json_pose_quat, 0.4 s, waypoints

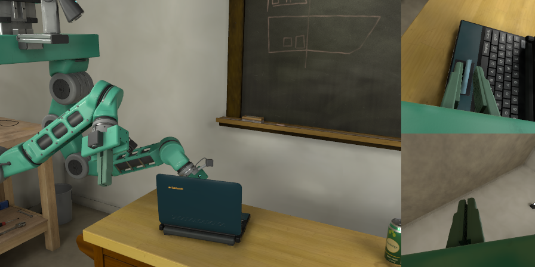R 505 -145 277, 42 -52 -74, 91 18 39, 2. L 545 334 48, 66 13 -74, 20 -98 0, 19. Base. Camera 1120 -774 634, -48 84 -26, 87 50 1
{"right": {"position": [0.505, -0.145, 0.277], "rotation": [0.356, 0.639, 0.680, -0.050], "gripper": 0.002}, "left": {"position": [0.545, 0.334, 0.048], "rotation": [0.037, -0.928, -0.094, -0.358], "gripper": 0.019}, "base": [0.000, 0.000, 0.000]}

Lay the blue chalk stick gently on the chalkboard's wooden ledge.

{"right": {"gripper": 0.006}, "left": {"position": [0.546, 0.333, 0.027], "rotation": [0.035, -0.929, -0.090, -0.358]}}
